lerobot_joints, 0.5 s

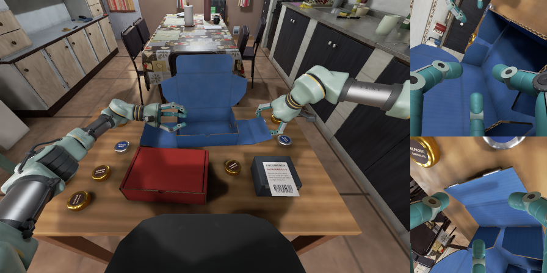R joints 100 49 -106 99 -121 69 91, 617 -257 96, 46 12 -88, -54 82 -17, 76, tips 0 -46 146, 40 23 146, -40 23 147. L joints 64 31 -63 55 -58 78 127, 628 86 99, 7 -98 -19, -86 4 -52, 39, tips 0 26 145, 26 -15 146, -21 -16 145. Torso joints 260. Base. Head 0 45. Camera 106 -1 518, 70 0 -71, 0 -100 0
{"right_j1.pos": 100.4, "right_j2.pos": 48.6, "right_j3.pos": -105.7, "right_j4.pos": 98.6, "right_j5.pos": -121.5, "right_j6.pos": 68.5, "right_j7.pos": 90.6, "right_grip.pos": 54, "right_thumb_x.pos": 0.0, "right_thumb_y.pos": -46.1, "right_thumb_z.pos": 146.4, "right_index_x.pos": 40.0, "right_index_y.pos": 23.2, "right_index_z.pos": 146.4, "right_middle_x.pos": -40.1, "right_middle_y.pos": 23.2, "right_middle_z.pos": 146.7, "left_j1.pos": 63.6, "left_j2.pos": 31.4, "left_j3.pos": -63.1, "left_j4.pos": 55.4, "left_j5.pos": -57.8, "left_j6.pos": 78.4, "left_j7.pos": 127.4, "left_grip.pos": 27, "left_thumb_x.pos": 0.0, "left_thumb_y.pos": 26.2, "left_thumb_z.pos": 145.5, "left_index_x.pos": 25.7, "left_index_y.pos": -14.6, "left_index_z.pos": 146.1, "left_middle_x.pos": -21.4, "left_middle_y.pos": -15.5, "left_middle_z.pos": 145.3, "t1.pos": 260.2, "forward.pos": 0.0, "left.pos": 0.0, "turn_left.pos": 0.0, "pan.pos": 0.0, "tilt.pos": 45.0}

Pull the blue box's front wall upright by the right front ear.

{"right_j1.pos": 97.4, "right_j2.pos": 52.6, "right_j3.pos": -106.1, "right_j4.pos": 103.7, "right_j5.pos": -126.9, "right_j6.pos": 63.3, "right_j7.pos": 91.4, "right_grip.pos": 58, "right_thumb_x.pos": 0.0, "right_thumb_y.pos": -49.2, "right_thumb_z.pos": 146.4, "right_index_x.pos": 43.2, "right_index_y.pos": 25.1, "right_index_z.pos": 146.4, "right_middle_x.pos": -43.0, "right_middle_y.pos": 24.9, "right_middle_z.pos": 146.7, "left_j1.pos": 62.9, "left_j2.pos": 31.1, "left_j3.pos": -63.0, "left_j4.pos": 54.7, "left_j5.pos": -57.8, "left_j6.pos": 78.5, "left_j7.pos": 126.4, "left_grip.pos": 32, "left_thumb_x.pos": 0.0, "left_thumb_y.pos": 30.5, "left_thumb_z.pos": 146.4, "left_index_x.pos": 25.6, "left_index_y.pos": -14.5, "left_index_z.pos": 146.3, "left_middle_x.pos": -25.9, "left_middle_y.pos": -15.0, "left_middle_z.pos": 146.2, "t1.pos": 260.0, "forward.pos": 0.0, "left.pos": 0.0, "turn_left.pos": 0.0, "pan.pos": 0.0, "tilt.pos": 45.0}
